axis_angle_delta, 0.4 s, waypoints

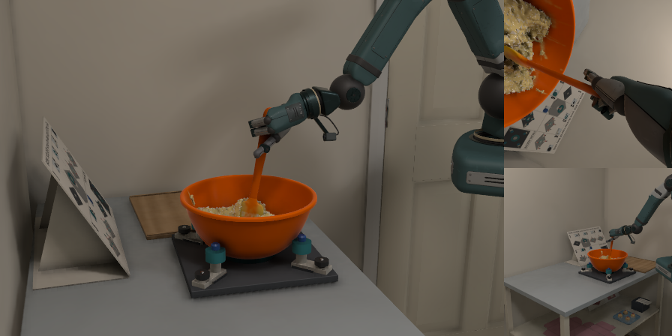R 566 339 279, 94 -3 -33, 4 100 3, 0, tips 64 96 79, 23 44 58, 5 44 53. Base. Camera 29 1611 606, 36 -89 -28, -93 -38 0

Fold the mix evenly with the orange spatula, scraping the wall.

position: 4.3 -2.5 0.1; rotation: -0.13 0.01 -0.99 3.8; thumb: -0.4 0.2 0.0; index: 0.0 0.2 -0.2; middle: 0.0 0.2 -0.1
base: 0.0 0.0 0.0
